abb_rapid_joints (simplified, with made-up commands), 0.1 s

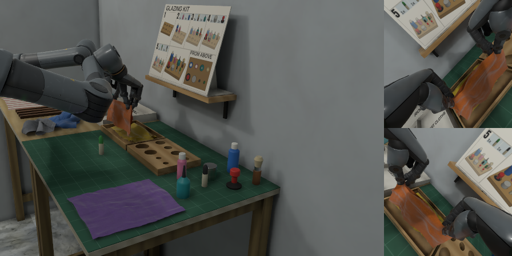R joints 65 15 -59 84 31 -82 62, 621 120 167, -1 0 -100, 98 20 -1, 0, tips 16 40 124, 24 52 125, 6 50 126, -14 43 56. L joints 30 63 -26 108 54 -67 26, 625 292 162, 0 1 -100, -98 22 1, 0, tips 17 -39 124, 24 -54 126, 6 -46 124, -14 -42 56. Torso joints 650. Base. Camera 49 -1109 531, 55 77 -32, 82 -57 5
T_ROB_R: MoveAbsJ [64.6,14.7,-59.1,84.3,31.4,-81.7,61.8], v10, fine, tool0;
T_ROB_R: g_MoveTo 0.0;
T_ROB_R: Set_thumb [16.0,40.2,124.4];
T_ROB_R: Set_index [23.9,52.1,124.9];
T_ROB_R: Set_middle [5.6,49.8,125.9];
T_ROB_R: Set_ring [-13.5,42.6,56.2];
T_ROB_L: MoveAbsJ [29.6,62.6,-26.4,107.6,54.2,-67.1,26.2], v10, fine, tool0;
T_ROB_L: g_MoveTo 0.0;
T_ROB_L: Set_thumb [17.1,-39.1,124.3];
T_ROB_L: Set_index [24.0,-53.6,125.6];
T_ROB_L: Set_middle [5.6,-46.0,123.8];
T_ROB_L: Set_ring [-13.5,-42.5,56.1];
Set_torso [649.7];
Set_base [0.0,0.0,0.0];

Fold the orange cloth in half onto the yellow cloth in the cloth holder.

T_ROB_R: MoveAbsJ [63.7,14.7,-59.7,83.8,30.6,-80.5,61.8], v60, fine, tool0;
T_ROB_R: Set_thumb [23.2,82.1,100.8];
T_ROB_R: Set_index [21.9,30.8,114.2];
T_ROB_R: Set_middle [5.6,28.9,112.1];
T_ROB_R: Set_ring [-13.4,42.5,56.4];
T_ROB_L: MoveAbsJ [29.1,61.9,-27.1,107.0,53.2,-66.1,26.1], v60, fine, tool0;
T_ROB_L: Set_thumb [23.3,-80.8,100.7];
T_ROB_L: Set_index [21.9,-30.6,114.2];
T_ROB_L: Set_middle [5.6,-28.7,111.5];
T_ROB_L: Set_ring [-13.4,-42.5,56.0];
